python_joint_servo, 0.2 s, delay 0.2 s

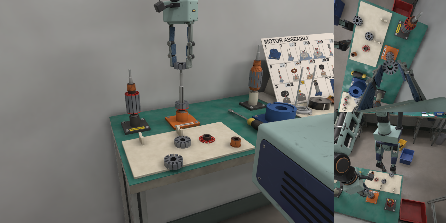R joints -12 48 -7 67 6 66 55, 647 87 221, 1 0 -100, 76 65 0, 49. Torso joints 427. Base. Camera -102 312 362, 90 -21 -38, -24 -97 -4
arm.servo_j([-0.209, 0.830, -0.125, 1.165, 0.102, 1.148, 0.951])
arm.gripper.move(0.049)
torso.move(0.427)
base.move(0.000, 0.000, 0.000)

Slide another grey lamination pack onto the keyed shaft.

arm.servo_j([-0.208, 0.897, -0.120, 1.214, 0.110, 1.031, 0.945])
arm.gripper.move(0.039)
